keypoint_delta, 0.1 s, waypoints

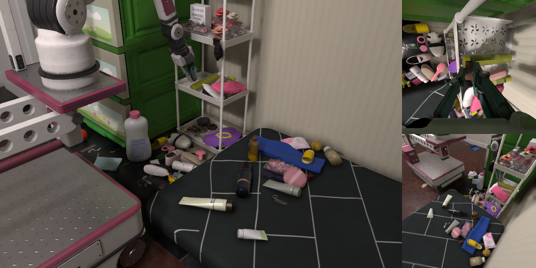R -43 610 1480, 29 91 29, 65 -41 64, 15. Camera 973, 0 52 85, 100 0 0

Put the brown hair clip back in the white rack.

R500500500504497504497501496
